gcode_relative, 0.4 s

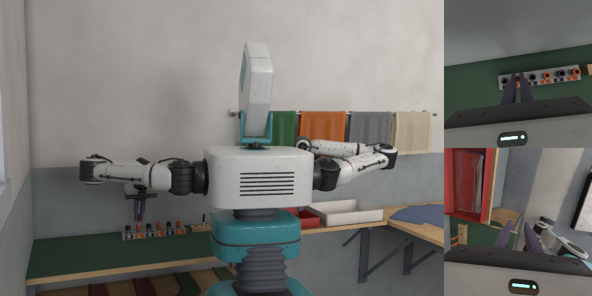R 325 -269 171, 14 -1 -99, -97 -22 -14, 34. L 543 360 84, 39 6 -92, 14 -99 -1, 10. Base. Camera -1198 391 609, 97 -22 -13, -22 -98 2

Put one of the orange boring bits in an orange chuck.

T2 G91 G1 X0.3 Y0.1 Z8.9 A0.0 B0.0 C0.0 S0.0
